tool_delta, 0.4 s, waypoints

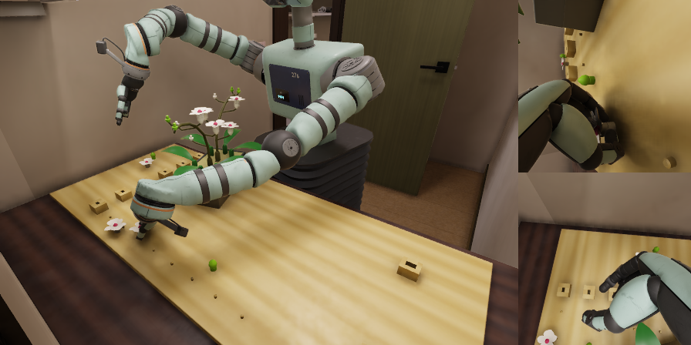R -363 229 702, -17 74 -66, -43 54 72, 17, tips 13 19 105, 12 61 105, 6 36 62. L -297 458 533, -54 84 -6, 9 -1 -100, 5, tips 15 -24 90, 15 -48 92, 5 -37 62. Base. Camera 474, -1 49 87, 100 3 0

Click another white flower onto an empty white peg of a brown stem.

R500500500500500500501t500500500i500500500m500500500 L498499496500500500496t500497499i500503499m500500495 B500500500
